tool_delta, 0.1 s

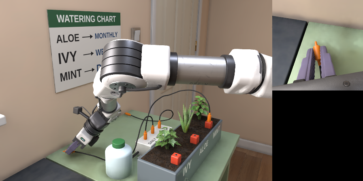R -246 460 776, -68 72 9, 13 0 99, 12. Base. Camera 492, 0 29 96, 100 0 0

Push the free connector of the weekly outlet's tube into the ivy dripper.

R510490456505488494488 B500500500
